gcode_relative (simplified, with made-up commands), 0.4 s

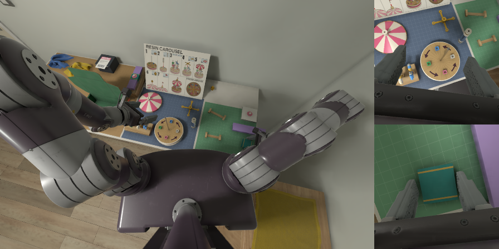R 261 -375 33, 16 38 -91, 93 -37 0, 63. L 330 173 323, 54 -42 -73, -64 -76 -3, 94. Base. Camera 2 -3 889, 42 -1 -91, -2 -100 0

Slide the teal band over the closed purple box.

T1 G91 G1 X-0.3 Y0.3 Z-8.3 A-0.3 B0.1 C0.2 S62.5
